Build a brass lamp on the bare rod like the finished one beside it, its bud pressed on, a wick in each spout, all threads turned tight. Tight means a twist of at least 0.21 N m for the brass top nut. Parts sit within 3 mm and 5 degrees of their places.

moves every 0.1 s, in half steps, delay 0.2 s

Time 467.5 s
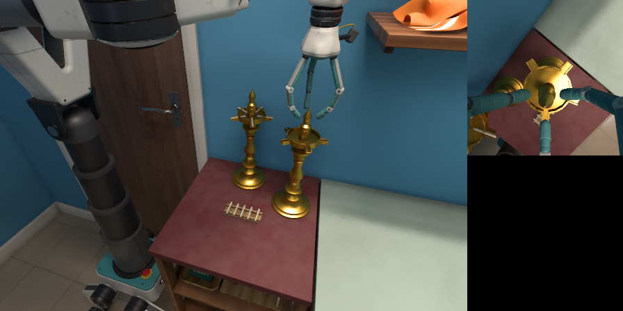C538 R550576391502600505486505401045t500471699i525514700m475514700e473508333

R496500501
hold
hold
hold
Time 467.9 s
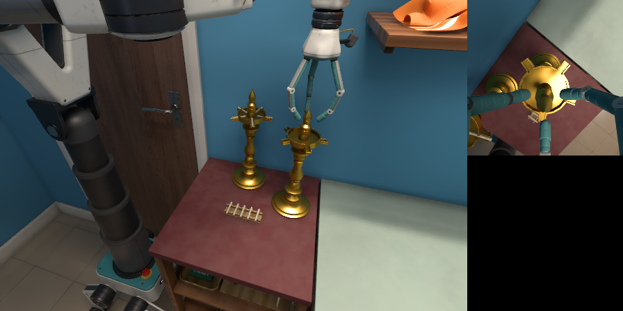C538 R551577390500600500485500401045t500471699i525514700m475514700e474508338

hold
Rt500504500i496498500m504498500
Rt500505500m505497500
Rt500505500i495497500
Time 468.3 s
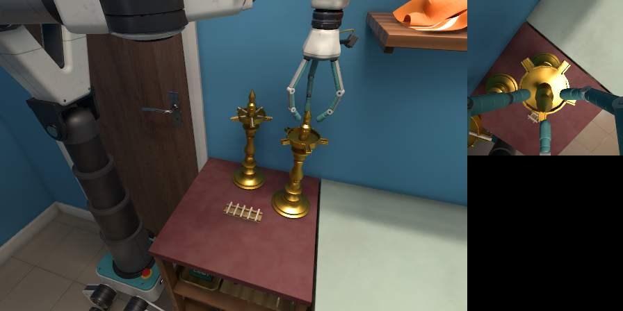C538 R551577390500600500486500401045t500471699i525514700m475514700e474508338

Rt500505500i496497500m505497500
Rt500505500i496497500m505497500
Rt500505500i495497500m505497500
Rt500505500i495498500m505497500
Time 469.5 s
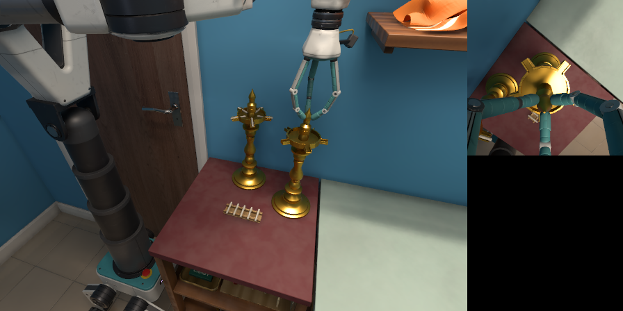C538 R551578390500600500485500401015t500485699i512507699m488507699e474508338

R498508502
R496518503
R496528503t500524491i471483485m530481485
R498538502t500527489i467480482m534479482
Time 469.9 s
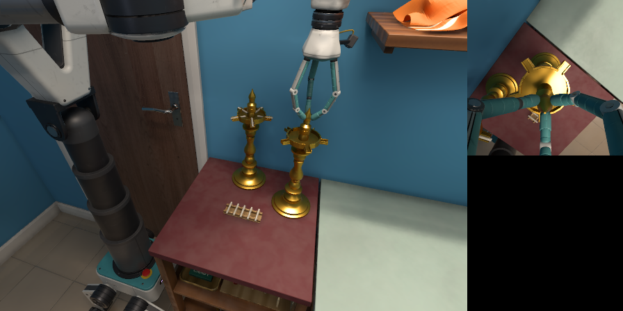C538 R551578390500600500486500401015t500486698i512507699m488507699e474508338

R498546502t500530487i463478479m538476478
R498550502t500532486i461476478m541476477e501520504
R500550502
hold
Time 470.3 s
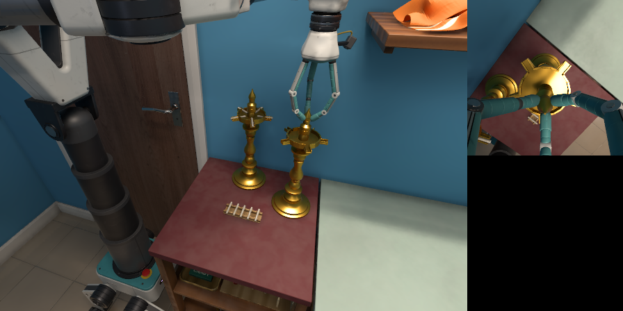C538 R550579390501600500486500401015t500486698i511507698m489507698e474509338

hold
hold
R500532500
R500518500
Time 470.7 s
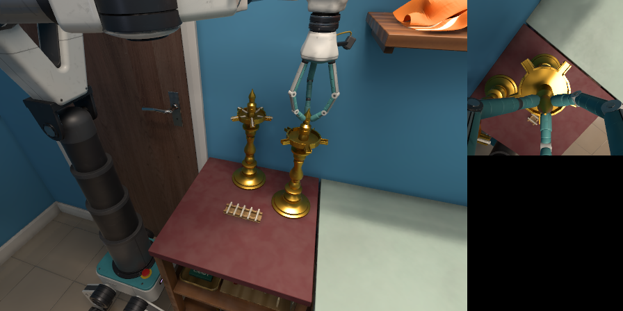C538 R550579390502600500485500401014t500486697i512508698m489508698e474508339

R500502502
R498490502
R498490502
hold
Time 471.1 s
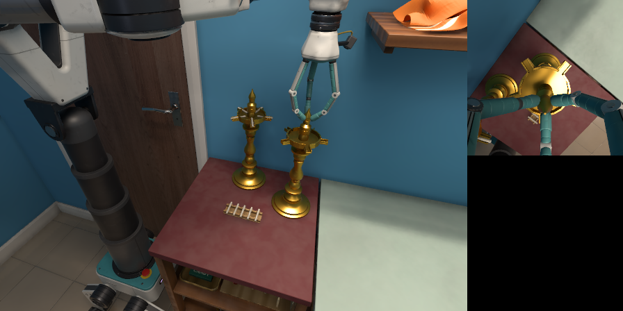C538 R550578390501600500485500401014t500486697i511507698m489508698e474508339

hold
hold
R498490500
R498488500
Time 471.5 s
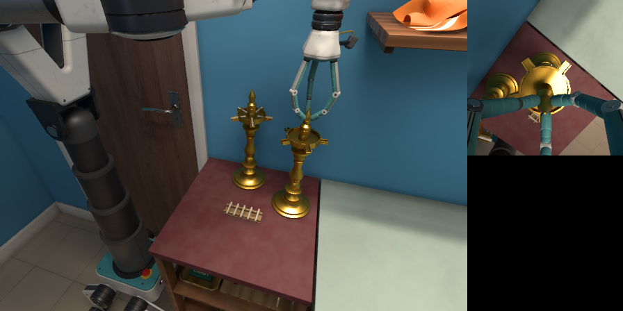C538 R551578390500600500486500401014t500486697i511507698m489507699e474508339

hold
hold
R498488502
hold
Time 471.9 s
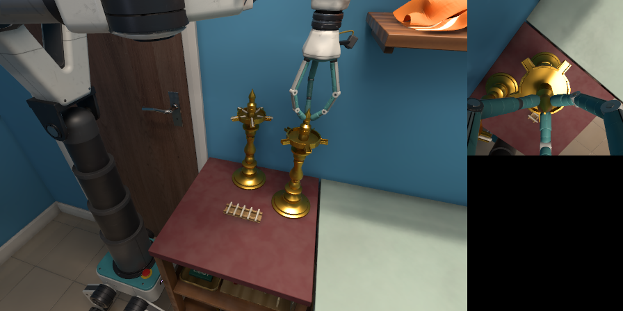C538 R551578390500600500486500401014t500486698i511507698m489507699e474508338

hold
R496486501t500517494i479488491m522487490
R496486501500498500500t500499500i500500501m501500500
R496484501i501500500m499500500
R494484501500496500500t500498500i501501500m499501500
R488488501500490500500t500498500i503501500m498501500
R482484500500482500500t500494501i506504500m493504500
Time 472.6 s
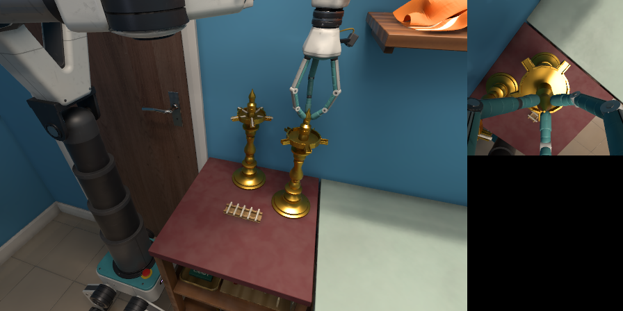C538 R551576390500600500486500401015t500485698i511507699m488508699e474507338

R464476493500466500500t500488501i511506500m488506500
R445474489500446502500t500486501i512507500m487507500
R419488484500422502500i509505501e483494422
R398510483498402502500
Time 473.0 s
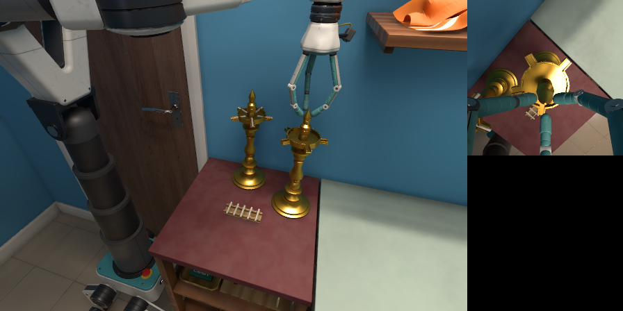C538 R548574390500600500494500400029t500479699i518511699m482511699e474506335

R386550485498392502500i502501500
R383586490500390502500i501500500
R394620494500398502500
R411640494500406502500e476574446
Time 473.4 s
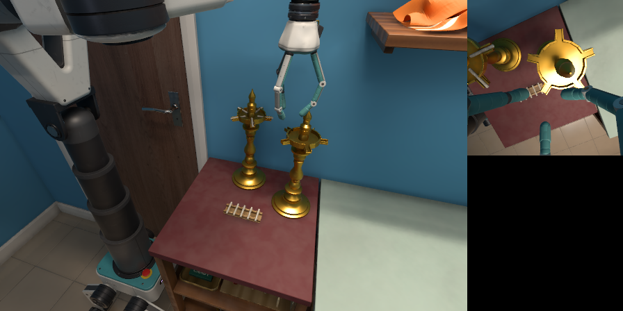C538 R535574387500600499540499408049t500469699i526516700m473516699e471506321

R429654491500414502500e477578458
R446660485500420500500e479578470
R462664477500424500500e479580476
R479666468500426500500e477578480
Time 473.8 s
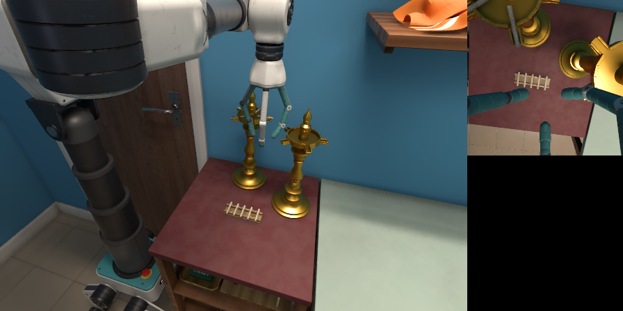C538 R520595385500600499581500441050t500469699i527516700m473516699e467517312

R491666459500428500500e476576485
R502664453500430500500e478574492
R508662451500434500500e480572500
R512656452500440500500e484568510
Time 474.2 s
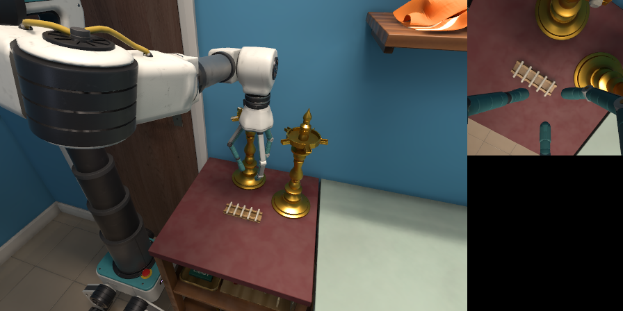C538 R516620381500600499597500477050t500469699i527516700m473516699e463529308

R512632461500452500500
R510604471500466498500
R506564482500480498500
hold
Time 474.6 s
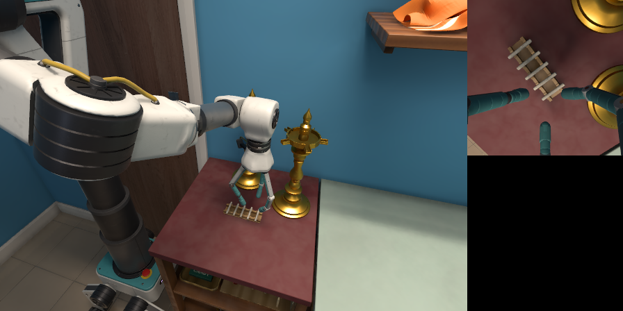C538 R518645373499600500599501510050t500469699i527516700m473516699e461540309

hold
hold
hold
hold
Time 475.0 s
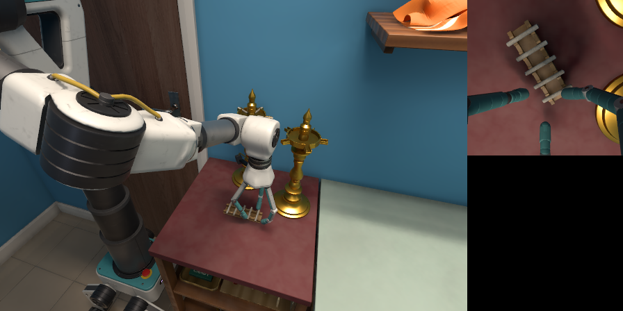C538 R519653371500600500598500519050t500469699i527516700m473516699e460544311

hold
hold
R500498502
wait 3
Rt500511501i514508500m510494500
Rt500510502i516509501m510494501
Rt500511501i516509500m511494501
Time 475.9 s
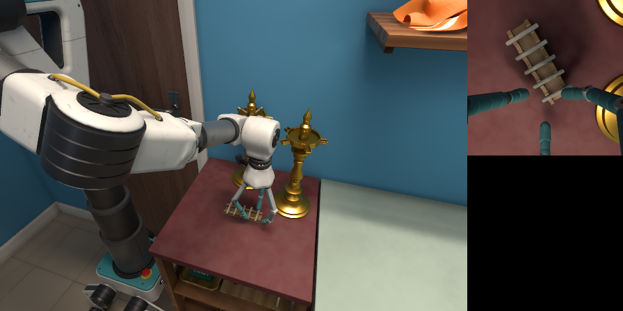C538 R519653371500600499598500519050t500469699i527516700m473516699e460544311

Rt500510499i511506499m509495500
Rt500508499
hold
hold
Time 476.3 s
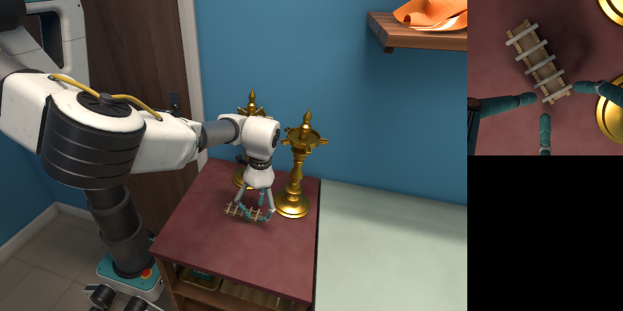C538 R519653371500600499598500519045t500482700i545526700m485509700e460544311

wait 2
R498516502500498500500
R500530500
R496532491
R492520483
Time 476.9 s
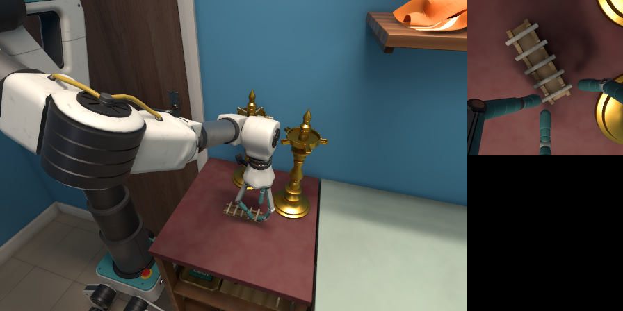C538 R519654371500600499598500519042t500487700i548528699m489507700e460544311

R492506479
R492500483
R495498495
R499498506
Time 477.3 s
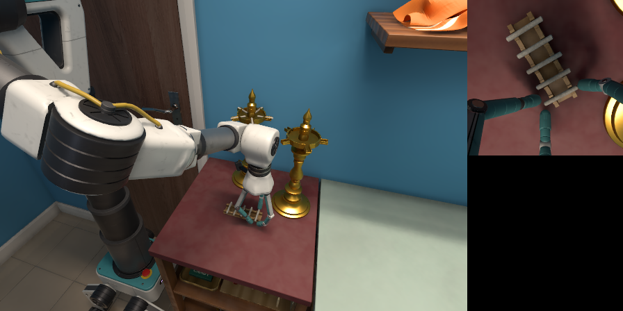C538 R518658368500600500598500520042t500487700i548528699m489507700e459546310

R504498518
R505498525
R505498522
R503498516
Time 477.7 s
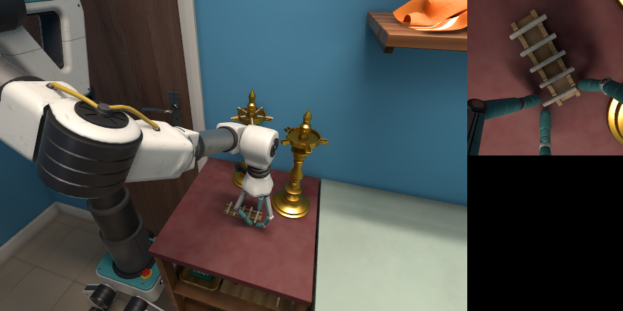C538 R518658368500600500598500520042t500487700i548528699m489507700e459546310

hold
hold
hold
Rt500503500m503498500
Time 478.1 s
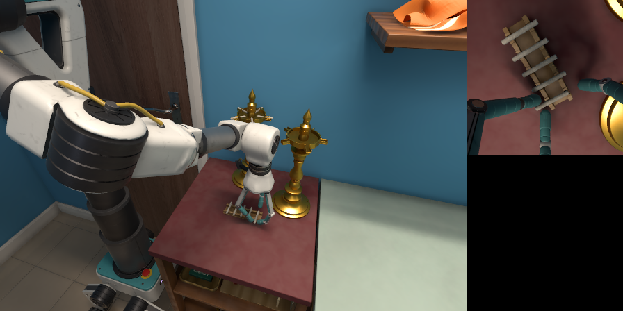C538 R519658371500600499598500520042t500487700i548528699m489507700e460547312

hold
Rt500503500m503498500
Rt500504500m504498500
hold
Rt500504500m504497500
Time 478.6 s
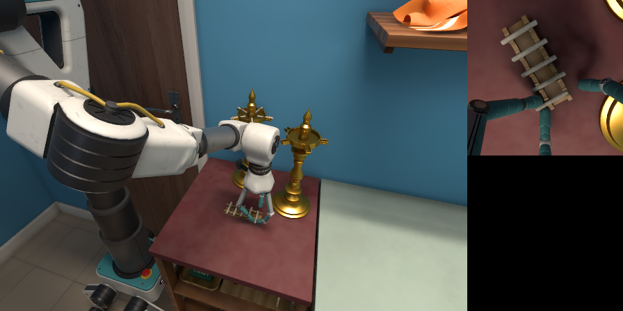C538 R519658371500600500598500520038t500490700i548528699m491505700e460547312

Rt500505499m504496498
Rt500505499m505494498
Rt500506498
Rm504492497
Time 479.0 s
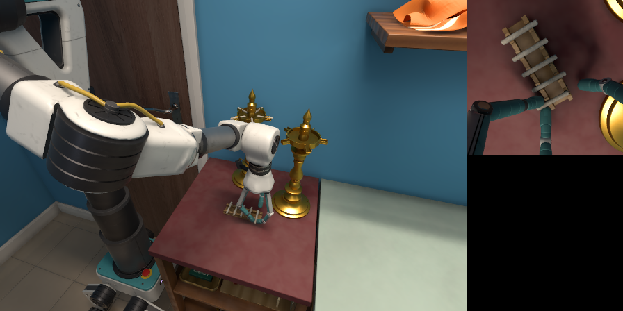C538 R519658371500600500598500520036t500492700i548528699m493505701e460547312

hold
hold
R498478502500498500500e505482495
R498452502500494500500
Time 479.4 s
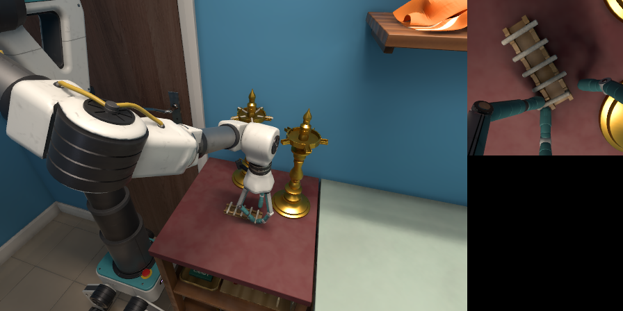C538 R519658371500600500598500520035t500493700i548528699m493505700e460547312

R501412504500488500500
R501380506500480500500
R502356512500474498500e512418469
R503344516498470498500e513410475
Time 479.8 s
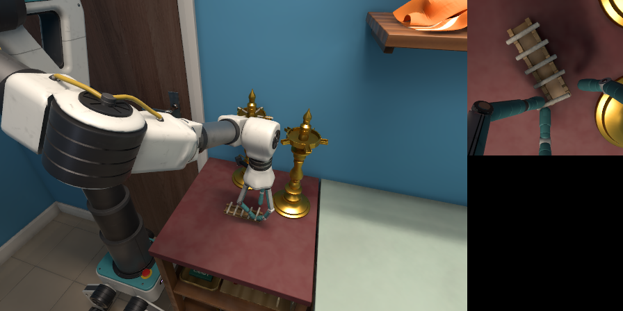C538 R519653371500600500597500522035t500493700i548528699m492504700e460543311

R505338522498468498500e515404483
R506336527496466501500
R508336537496464501500
R510342549496460501500
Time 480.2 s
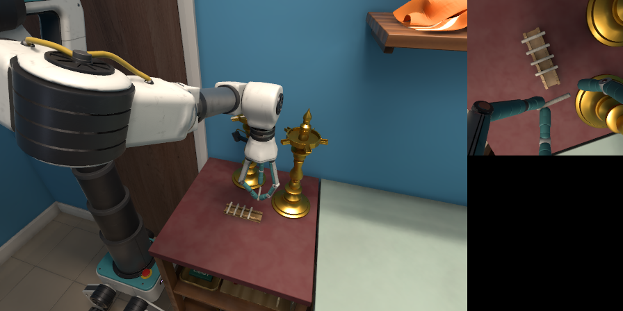C538 R520630372501600499593499536035t500493700i548528699m492504700e462530306

R516348566496456499500e528416543
R523358581494452499500
R540376594492444500500
R558396600492438500500
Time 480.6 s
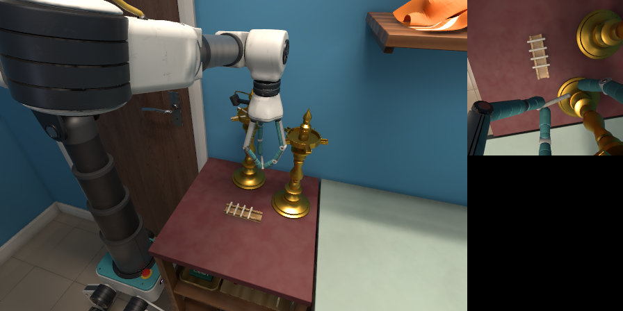C538 R522605379502600498584499555035t500493700i548528699m492504700e465516309

R580426589492436500500
R596452570492436500500
R593480544494448499500
R581496524496460499500
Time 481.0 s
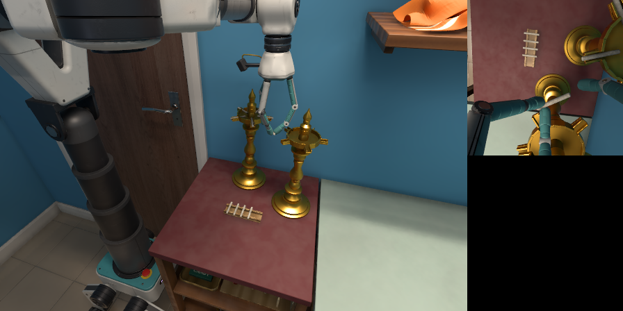C538 R530588393503600495563502578035t500493700i548528699m492504700e471507324

R553504509498476498500
hold
hold
R500498500500498498500
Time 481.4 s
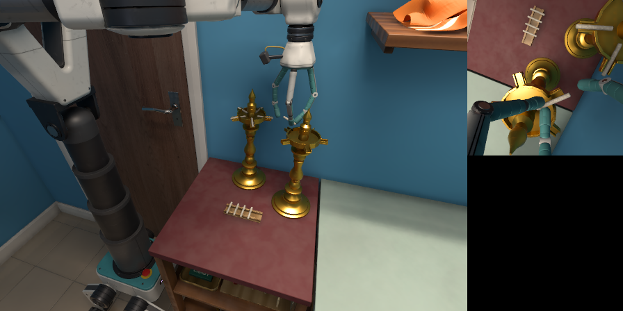C538 R544586398504600493542505591035t500493700i548528699m492504700e474508339

hold
hold
R497516505495494495500e502500508
R495532505490490492500
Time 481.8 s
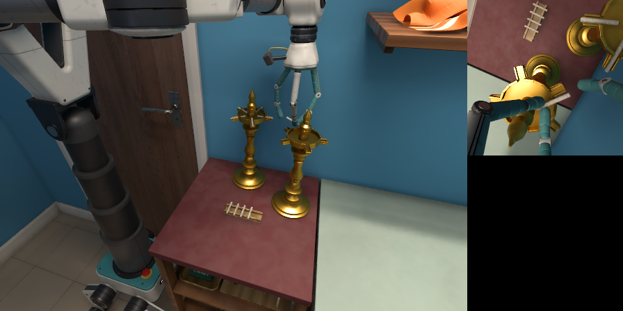C538 R545586398505600493540504592035t500493700i548528699m492504700e474508339

R495542507490490492500
R495538505
R496526503
hold
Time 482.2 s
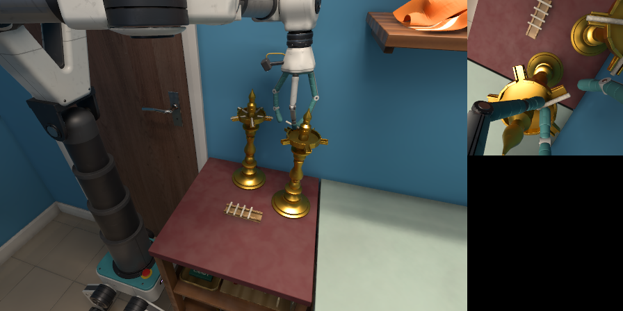C538 R545590398508599490537507593035t500493700i548528699m492504700e474508340

hold
hold
hold
Rt500498499m496502500
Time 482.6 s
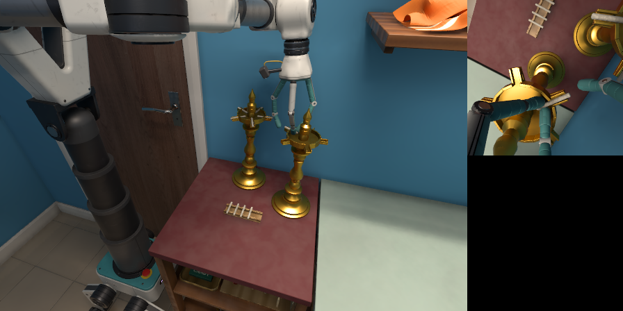C538 R545593398509599489536507593035t500493700i548528699m492504700e474510340

Rm497502500
Rt500498499
Rt500496500
Rt500495501
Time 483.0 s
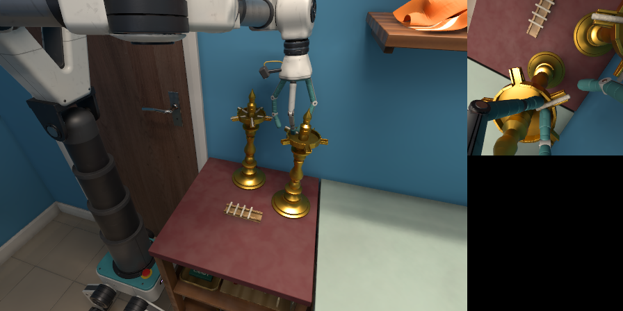C538 R545593398509599489536507593038t500491699i548528699m490506700e474510340

Rm501500500
hold
hold
hold
R498486502
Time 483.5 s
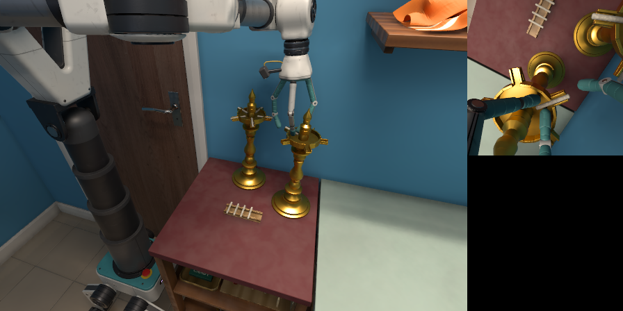C538 R545593398509599489536507593041t500486700i548528699m490506700e474510340

R498474502m499500500
R498462502
R495460503500502500500t500501500
R474466501502512500500m499500500
R446478497504528501500
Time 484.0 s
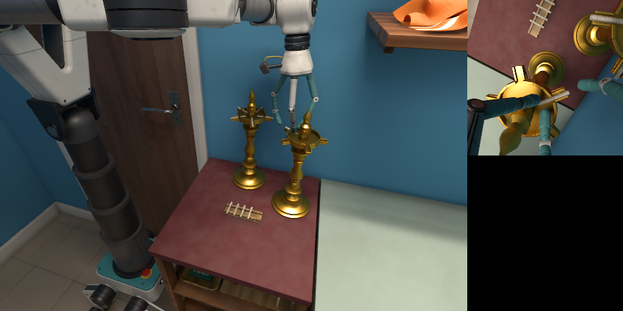C538 R545590398509599489536507593042t500486700i548528699m490506700e474509340

R416492481508546500500e485490421
R397508458513562501500e477498392
R395536428515570501500e468516370
R404566406515572503500e459538366
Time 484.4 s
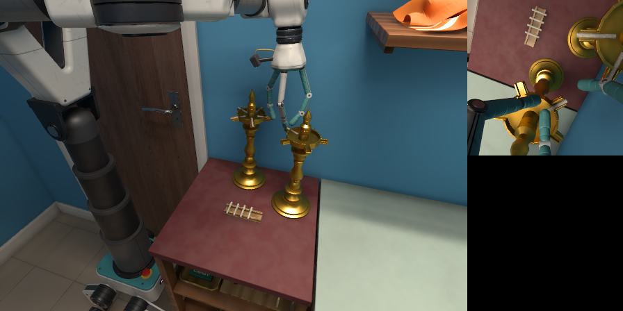C538 R537587396508599490550505587041t500487700i548528699m489506700e474506334

R420600400513568503500e456558378
R434626408511562504500e456570399
R442644430507556505500
R447658452505550505500
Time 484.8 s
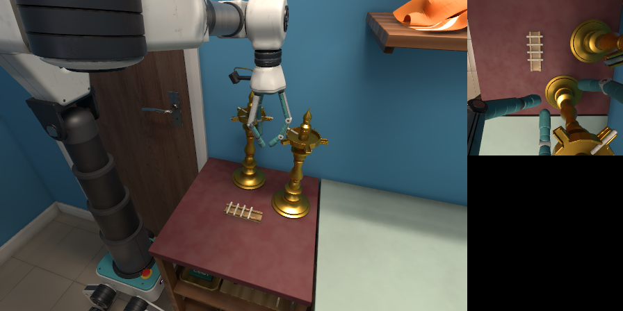C538 R523598383505600495578499563041t500487700i548528699m489506700e468510314

R451664471505544505500
R454668485505540503500
R456670493502536502500e475602499
R457666501502532502500e478598511
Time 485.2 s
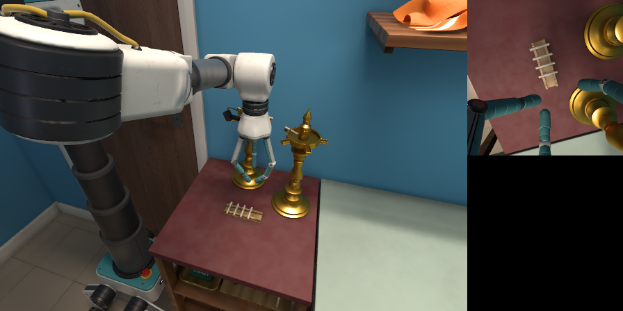C538 R515622375501600498592500539041t500487700i548528699m489506700e463524304

R466642503502526502500e481584516
R477612505502518500500e485564515
R486568503500512500500e488542511
R493534504
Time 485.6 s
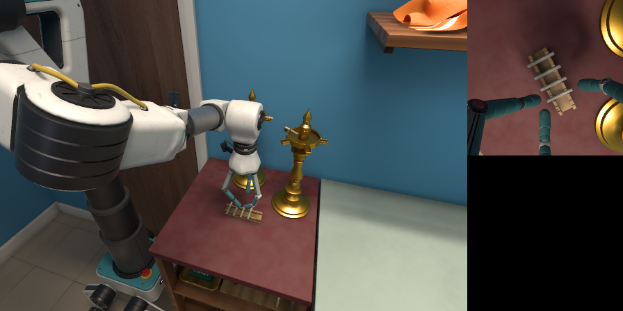C538 R509647374500600499597501523041t500487700i548528699m489506700e459539305

hold
hold
hold
hold
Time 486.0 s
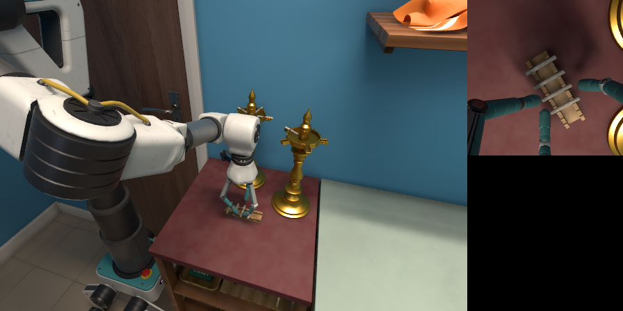C538 R508653374499600499598501519041t500487700i548528699m489506700e458544307

R498516502500498500500
R498532500
R494532491
R492520483
R492506479
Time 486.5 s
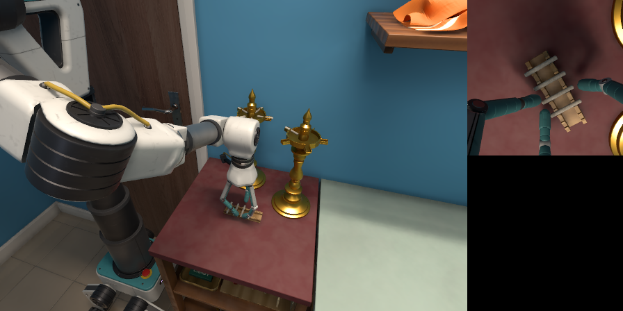C538 R508656374499600499598501520041t500487700i548528699m489506700e458545308

R492500483
R495498495
R500498508
R504498520
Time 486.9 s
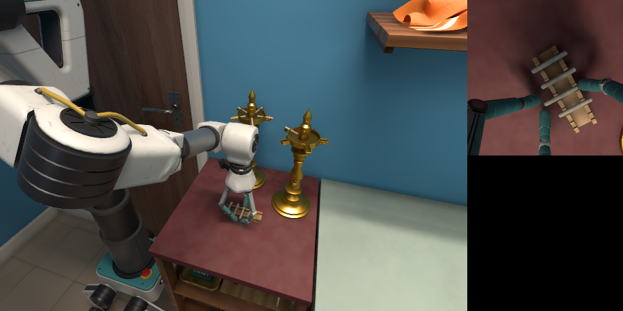C538 R507658371499600499598501520041t500487700i548528699m489506700e456547306

R507498525
R505498522
R503498514
hold
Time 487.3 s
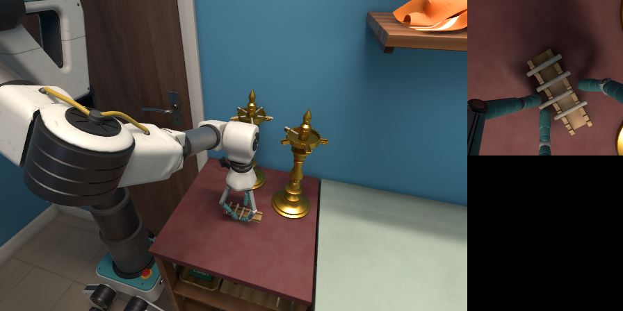C538 R507658374499600500598501520041t500487700i548528699m489506700e457547307

hold
hold
Rt500504500m504498500
hold
Rt500504500m504498500
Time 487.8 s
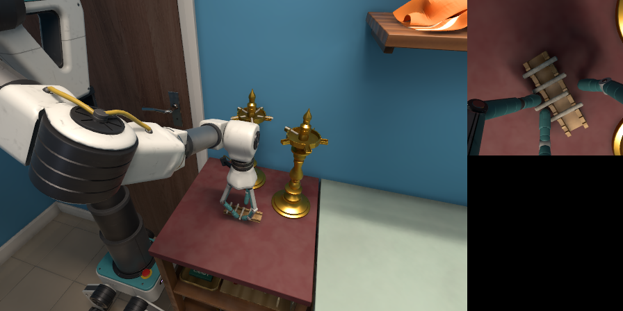C538 R508658375499600500598501520041t500487700i548528699m489506700e457547308

Rt500505499m504498499
Rt500505499m505496498
Rt500506499m506495498
Rt500506498
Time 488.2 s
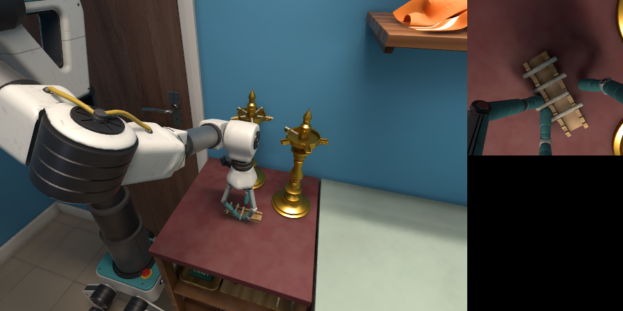C538 R508658375499600500598501520036t500492700i548528699m492505700e457547308

Rm505493497
Rt500506498m504492498
hold
hold
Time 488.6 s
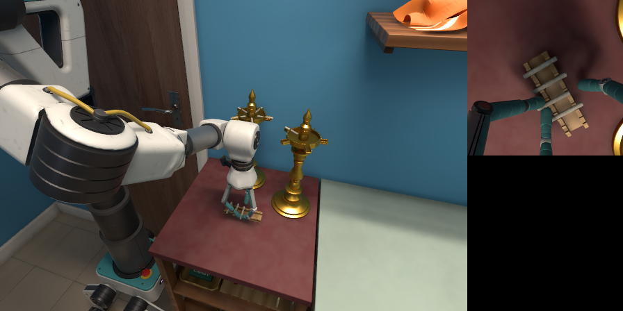C538 R508658375499600500598501520035t500493700i548528699m493506700e457547308

R500476502500490498500
R504448499500476498500e509462484
R514406497502448498500e515430474
R523372493502422498500e520404471
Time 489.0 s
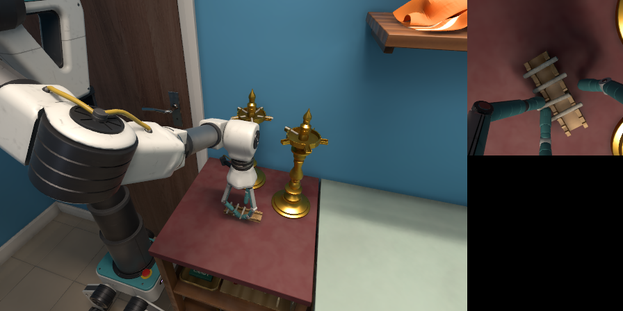C538 R508657375500600500597500522035t500493700i548528699m492505701e457547308

R533348491502400498500e518390470
R539336492500390498500e517382476
R543332493499386496500e515384483
R546330496499388496500
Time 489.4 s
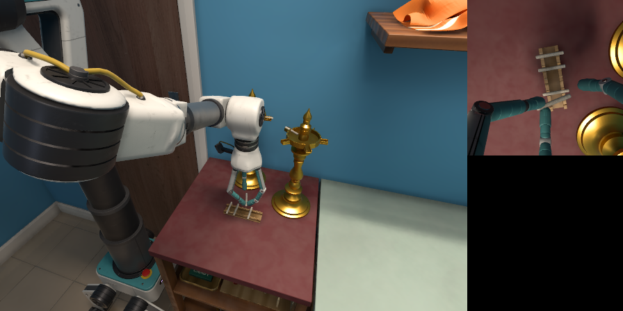C538 R512638373502600501581498559035t500493700i548528699m492505701e460535304

R550330504499388496500
R553334511497386496500
R563344526497380495500
R572360540494374493500e525426550
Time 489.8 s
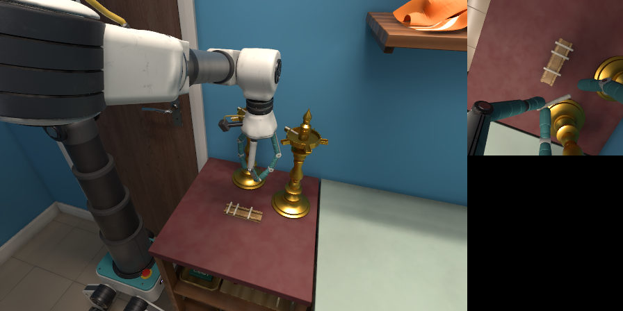C538 R519612372503600502533497594035t500493700i548528699m492505701e462517302

R581386556494368493500
R588414569492370493500
R582446571492386493500
R569470563494410493500
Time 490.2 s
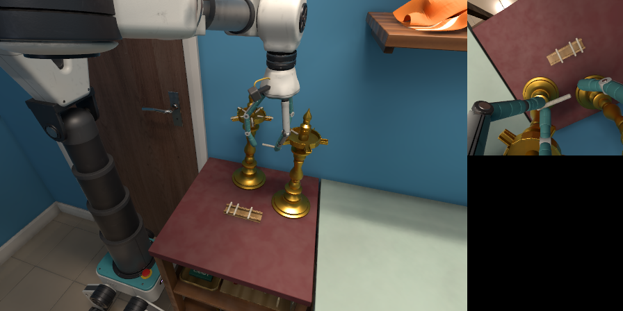C538 R531591378505600503467499594035t500493700i548528699m492505701e465505308

R544488544495444495500
R521494524497470496500
hold
hold
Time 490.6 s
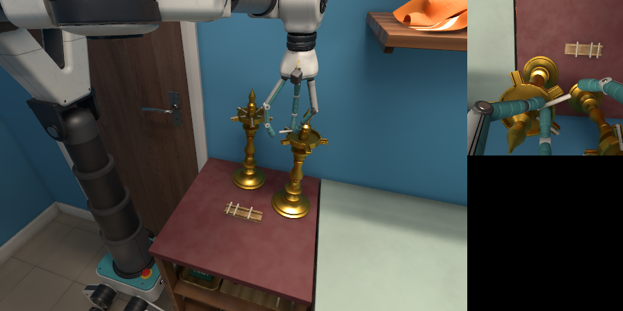C538 R542586387506600502428503570035t500493700i548528699m492505701e470504321

hold
hold
R498516502501488496500
R498532500501478494500e498516488
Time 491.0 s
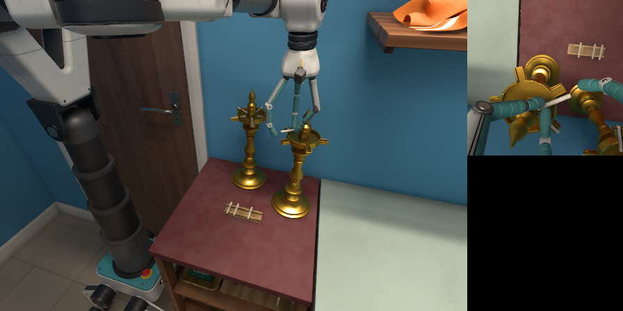C538 R542586387507600502426504567035t500493700i548528699m492505701e471505323

R496542501501478496500e498520490
R496538501
R497526505
hold
